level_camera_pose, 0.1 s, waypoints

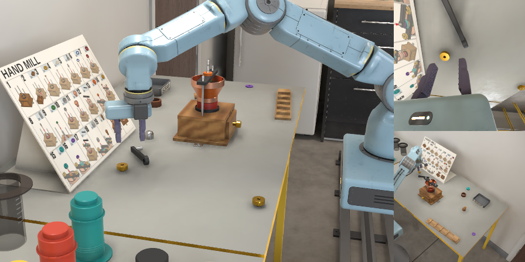R -128 470 1231, 0 100 7, 98 -1 21, 44. Base. Camera 1312, 1 35 94, 100 -2 0
R468618558500600507598499521044 B500500500

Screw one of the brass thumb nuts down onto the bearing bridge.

R466622556500600503597500525044 B500499500
